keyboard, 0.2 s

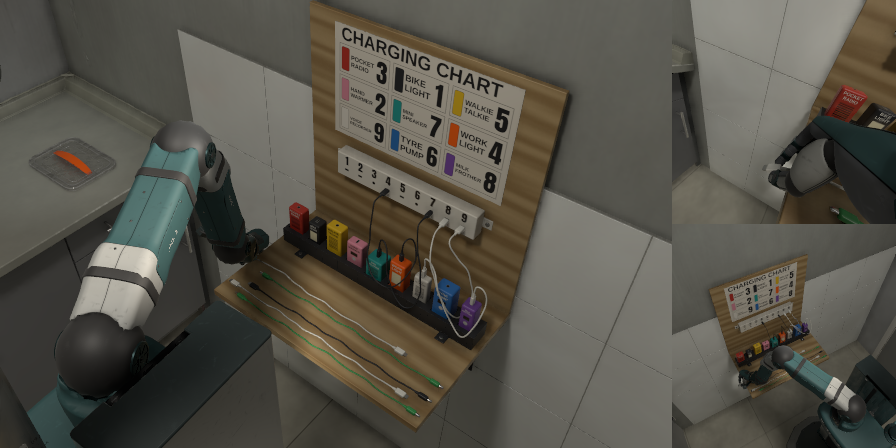R -218 1145 1139, -30 92 25, 63 -1 78, 1, tips 15 34 124, 17 57 126, 6 44 63. Base. Camera 1989, 0 67 74, 100 0 0

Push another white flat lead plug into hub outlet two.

> a1 r8 x1 thumb 1 2 0 index 0 -1 -1 middle 0 1 0
